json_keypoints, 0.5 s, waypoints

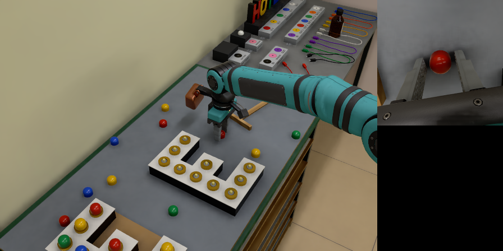R 832 -235 26, 0 0 -100, -8 100 0, 41. Camera 309 613 927, 46 -59 -66, -80 -60 -2
{"arm": {"points": [832.1, -234.7, 145.8, 834.6, -264.8, 25.8, 830.0, -204.2, 25.9]}}

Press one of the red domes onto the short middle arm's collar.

{"arm": {"points": [829.1, -224.8, 150.7, 830.2, -241.4, 30.6, 827.9, -207.7, 30.7]}}
